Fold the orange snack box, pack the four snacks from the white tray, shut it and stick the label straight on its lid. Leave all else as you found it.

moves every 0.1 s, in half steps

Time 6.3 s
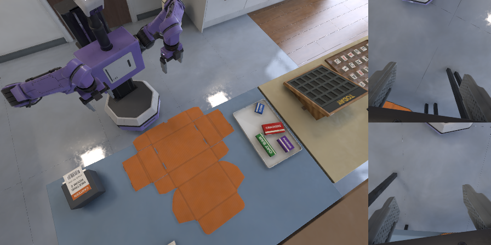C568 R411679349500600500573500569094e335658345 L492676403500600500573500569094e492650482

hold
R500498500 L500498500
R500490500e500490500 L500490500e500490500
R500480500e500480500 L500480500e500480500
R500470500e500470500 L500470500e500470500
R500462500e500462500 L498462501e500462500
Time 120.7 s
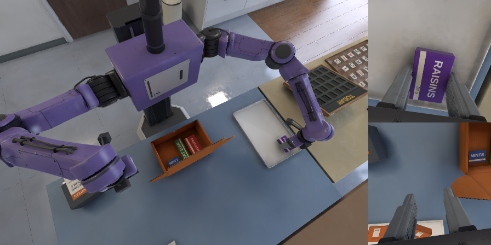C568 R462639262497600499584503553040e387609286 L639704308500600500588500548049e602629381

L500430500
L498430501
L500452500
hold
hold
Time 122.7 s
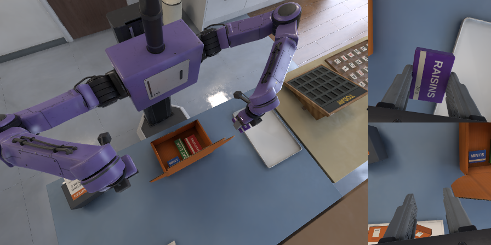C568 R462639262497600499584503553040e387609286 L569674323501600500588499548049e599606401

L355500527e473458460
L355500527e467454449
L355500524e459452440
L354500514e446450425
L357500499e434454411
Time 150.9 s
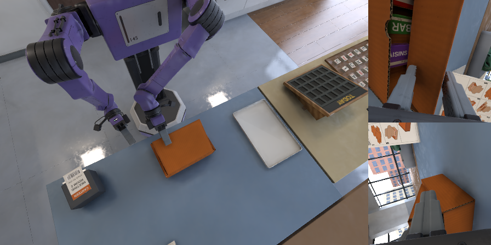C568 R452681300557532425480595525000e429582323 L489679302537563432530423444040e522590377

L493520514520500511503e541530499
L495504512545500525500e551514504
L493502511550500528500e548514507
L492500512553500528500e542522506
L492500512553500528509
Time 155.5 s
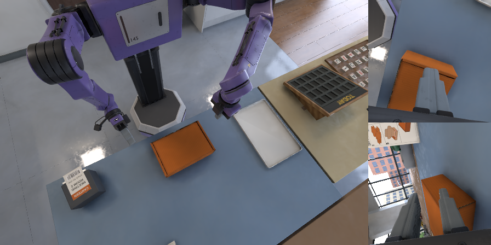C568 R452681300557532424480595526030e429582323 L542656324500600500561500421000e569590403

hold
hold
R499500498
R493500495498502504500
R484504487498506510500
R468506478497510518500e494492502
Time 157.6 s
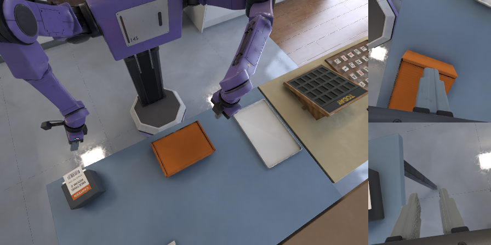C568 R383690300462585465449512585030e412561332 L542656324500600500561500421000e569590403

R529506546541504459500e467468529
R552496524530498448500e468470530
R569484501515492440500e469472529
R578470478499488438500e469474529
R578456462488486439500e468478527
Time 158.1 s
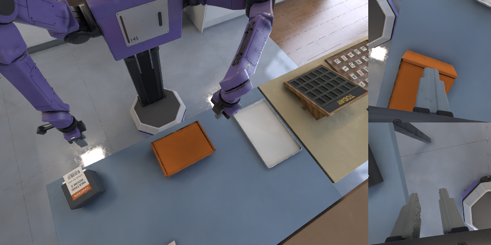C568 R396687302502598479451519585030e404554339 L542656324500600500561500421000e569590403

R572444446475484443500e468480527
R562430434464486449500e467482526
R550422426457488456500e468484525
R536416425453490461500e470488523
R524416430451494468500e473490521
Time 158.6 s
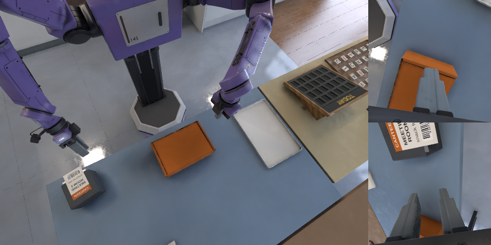C568 R409670287539580454457560568030e397550345 L542656324500600500561500421000e569590403

R512420437455498475500e474492519
R504428446460500481500e479492515
R496438456466500487500e482496513
R495450467471500491500e487498509
R496466477481502493500
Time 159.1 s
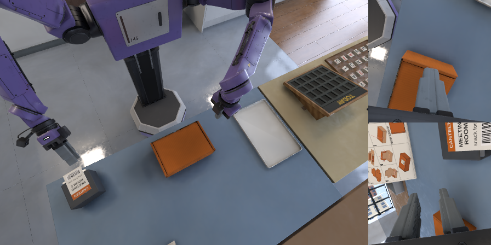C568 R409656276548558435466581547030e393549348 L542656324500600500561500421000e569590403

R498482489489502496500
R499492496
R500498500
hold
hold
B502500496
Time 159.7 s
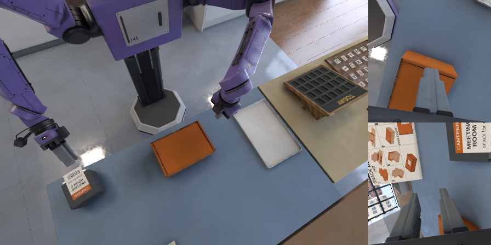C568 R409654275548556433467583545030e392548349 L542656324500600500561500421000e569590403

B507500482
B514500464
R497504497 L498502494 B520499452
B520499451
B516499462
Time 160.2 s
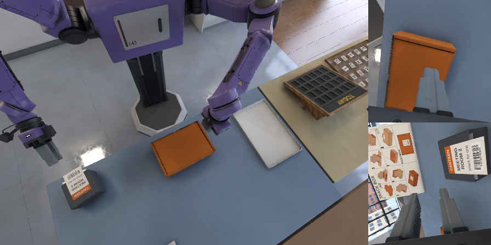C568 R392654275539556427473583549030e385549350 L531656306500600500551500414000e567590381

B508500481
hold
R504492507 L506496510
hold
hold
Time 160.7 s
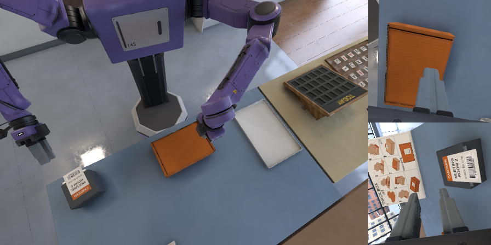C568 R388654276537556426475583550030e383549351 L528655303500600500548500412000e566590376

hold
hold
hold
R503498503
hold
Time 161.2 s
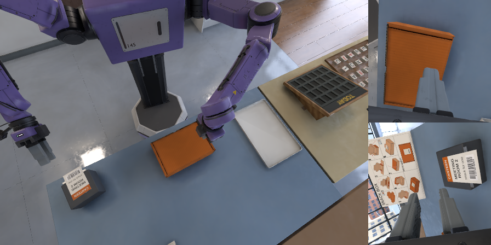C568 R388654275537556426475583550030e383549351 L528656302500600500548500412000e566590376

hold
hold
R500502500 L500502500
R501512502e500514500 L501514502e500514500
R501530502e500532500 L501530502e500532500
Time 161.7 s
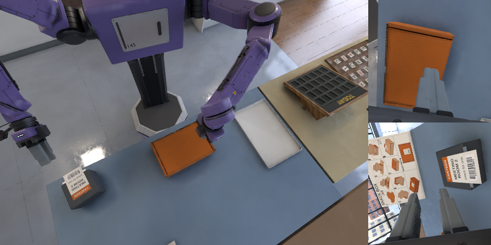C568 R388655275537556426475583550030e383549350 L528656302500600500548500412000e566591376

R500548500e499548498 L500548500e500546500
R499558498e496554493 L499558498e500552500
R499558498e496554493 L499558498e499550498
R500552500e497550497 L500552500e500550500
R500542500e501546504 L501544502e500546500
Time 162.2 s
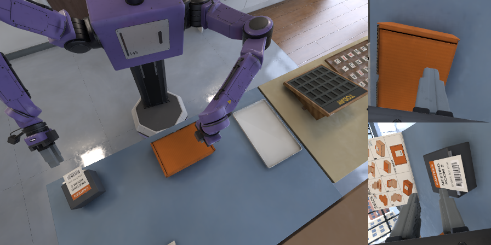C568 R388667275537556426475583550030e383561349 L527669302500600500548500412000e566602375

R501530502e506536510 L501530502e501540502
hold
hold
hold
hold
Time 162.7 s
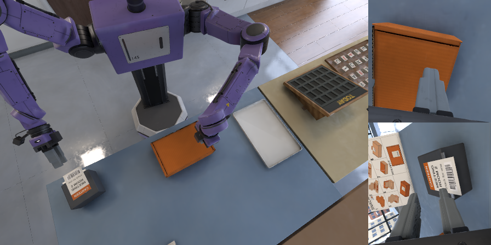C568 R388671275537556426475583550030e384566351 L528672302500600500548500412000e566607376

hold
R500500500
R500514503490500495500e479518484
R495548510465498480500e425572446
R489580509440500470500e373640419
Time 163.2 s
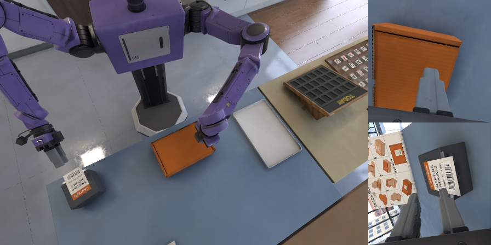C568 R389674276540548422478588543030e379570347 L528673302500600500548500412000e566607376

R487598498426502463500e349706422
R490584485432506466500e369708454
R495550478456506480500e422642483
R506514474
R516498470
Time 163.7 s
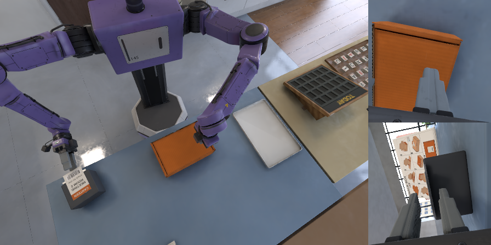C568 R388689272544504410499600503030e356605336 L527672302500600500548500412000e566607376

R516498473
R508500482
R501502492500500500470
hold
hold
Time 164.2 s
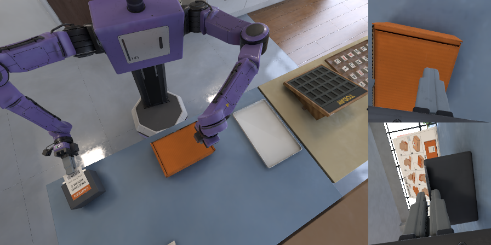C568 R390689268544503410498600503000e356606335 L527673302500600500548500412000e566607376

hold
R501496502
R501484502
R504462502
R504428502
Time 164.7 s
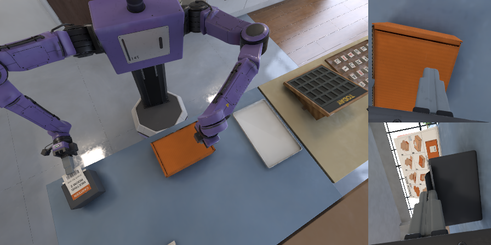C568 R390687268544504410498600503000e358603335 L527673302500600500548500412000e566607376

R515406505
R541410515
R573436524
R595466531499502498500
R608488534
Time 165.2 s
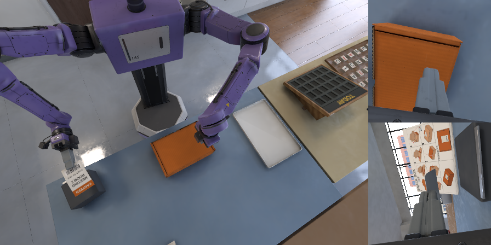C568 R401670272544504410498600503000e366586338 L528673302500600500548500412000e566607376

R612498536500504500500
R612500536e496530483
R612500538500502500500
R612500538500502500500
R612500538500502500500
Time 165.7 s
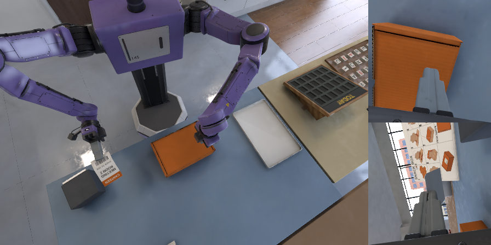C568 R427670281541504409498600503000e366593333 L527673302500600500548500412000e566607376

R611500537500502500500
R612500536500502500500e591526440
R613500537e641500443
R615500539500502500500e676482457
R615500539e686478480
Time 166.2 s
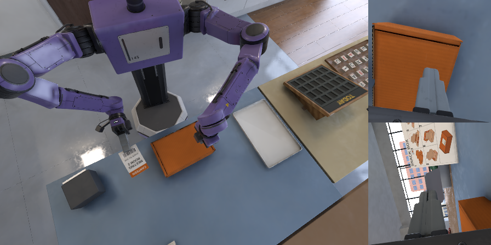C568 R453670290539504408498600503000e391597321 L527673302500600500548500412000e566607376

R613500540500502500500e680480504
R613502540500502500500e666484521
R610508540502502499500e656492538
R611514537502504499500e644500548
R611520537e631510554
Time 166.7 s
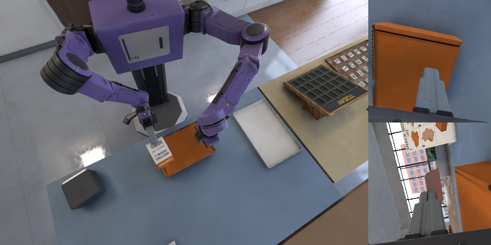C568 R479671299537503407499600503000e430594326 L527673302500600500548500412000e566607376

R611524537500502500500e606524546
R609524538e582540535
R592520534501502502500e555540521
R557512520
hold
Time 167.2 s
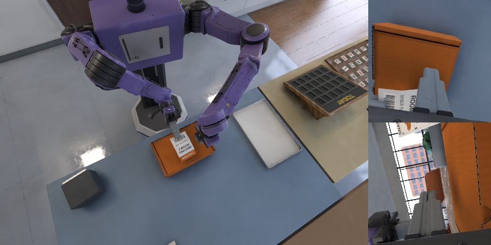C568 R502676307534504406499600503000e448601334 L528673302500600500548500412000e566607376

hold
hold
hold
R500510503 L473506484
R501518504500502500500 L444514466
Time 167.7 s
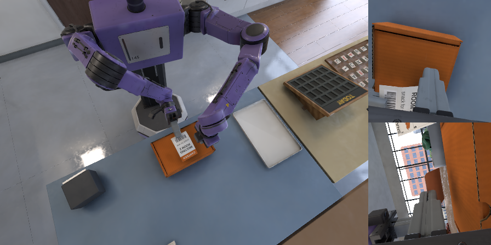C568 R502676307535504406499600504000e448602334 L527673301500600500548500412000e565607375

R498526504500504500500 L424522454
R495526504 L426528453e436522452
R497528505500504500500 L440546464499502498500e448536461
R501524507500504500500 L459562474
R501516504 L478562487
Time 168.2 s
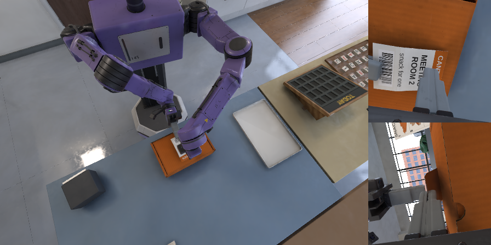C568 R502683308532504405499600503000e452607336 L512681292501600501547500412000e552613364

L492548494498500501500
L499532498
L500520500
R500500500 L501512502
R500500500500500500516
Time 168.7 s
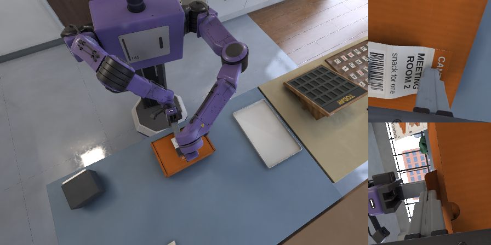C568 R502683308531504405499600504000e452608336 L511688291500600500547500412000e551617363

hold
hold
R500502500
R500502503
R493500516
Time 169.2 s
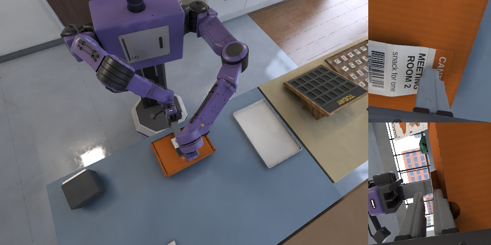C568 R502683308531504405499600503016e453608336 L511688291500600500547500412000e551616363

R489500533e508502506
R485498547e508504506
R483500551503496500500e501502502 L503506497
R475510548514480507500e475494480 L505500493
R468526543526466512484e443488454 L508492488
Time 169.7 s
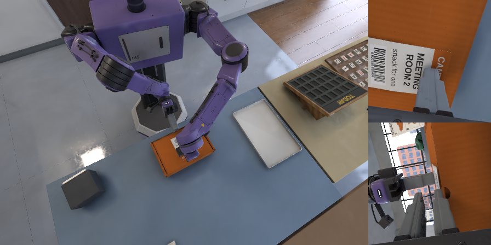C568 R497684319538509408496600508016e452607336 L511688291500600500547500412000e551617363

R474548525532470512500e435506445 L508492485
R488564508528484511500e451532455 L505496485
R504552489516496507500 L505504490
R511530480 L505512496
R510510481 L498512510
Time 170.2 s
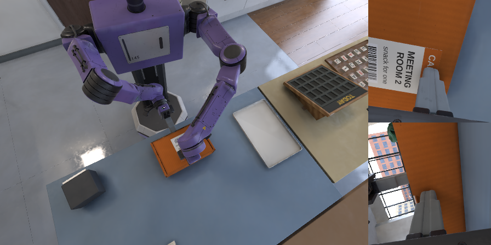C568 R496694319546525415488597523000e442611327 L512688289500600500547500412000e549617362

L488508523
L482508534
L480508538
L480508538
L480508538e515496508
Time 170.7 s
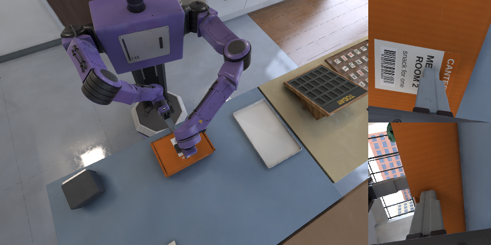C568 R496694318546526415488597523000e442612326 L509689295501600499547499412000e553615364

L479508539e515498508
L480508541e515498508
L480508541e511494507
L480508541e511496507
L479508539
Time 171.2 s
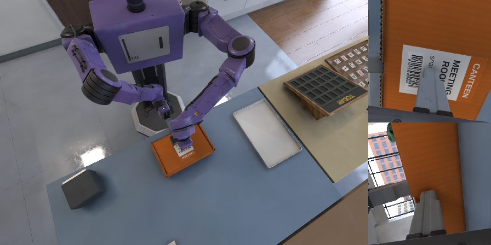C568 R496694318546526415488597523000e442612326 L504689304501600499547499412000e556613366

L479508539
L479508539
L480508538
L487508527
hold
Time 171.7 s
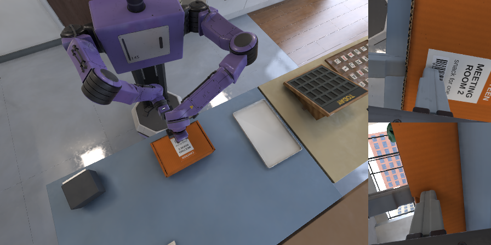C568 R496694318546526415488597523000e442612326 L501689310501600499547499412000e557610368

hold
hold
R482492526 L502470509
R462486551500500500520e521482519 L509434513e516470518
R442480568e526476525 L527408522
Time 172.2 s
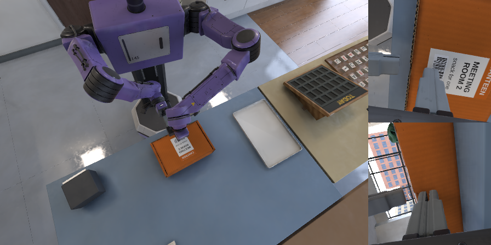C568 R492693324546526415488597523018e444610328 L502682312500600500547500412000e558608369

R436480560500500500540 L543414534500500500510
R453486538500500500540 L559428544
R476494515500502500527 L569440549502500499520
L571446552
L572446554502500499520e557484572
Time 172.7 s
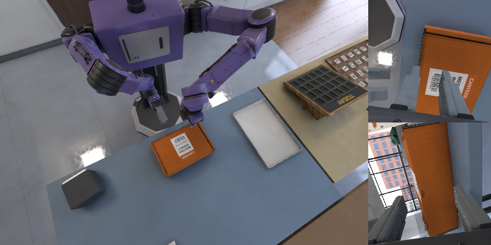C568 R484690330546526415488597523070e447607332 L515666323500600499547499412045e570599383

L572446557
L568450555500500500520
L547466536
L521484516503500500500
hold
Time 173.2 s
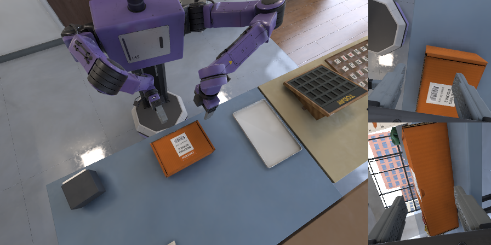C568 R484690330545526415488597523070e447607332 L526658332500600499547500412070e579597397

hold
hold
hold
L501500502
hold
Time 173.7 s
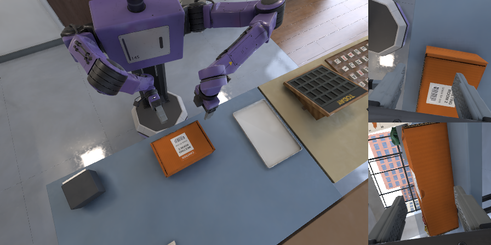C568 R484690330545526415488597523070e447607332 L526658331500600500547500412070e579597397

hold
hold
hold
hold
hold
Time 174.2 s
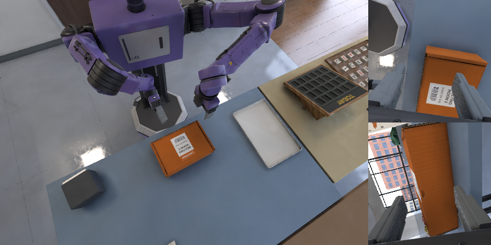C568 R484690330545526415488597523070e447607332 L526658331500600500547500412070e579597397

hold
hold
hold
hold
hold
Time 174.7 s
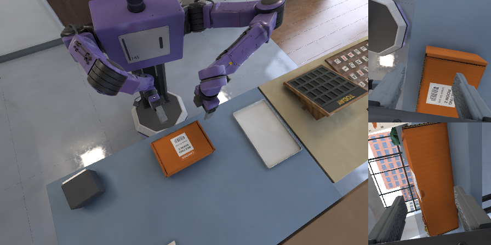C568 R484690330545526415488597523070e447607332 L526658331500600500547500412070e579597397

done
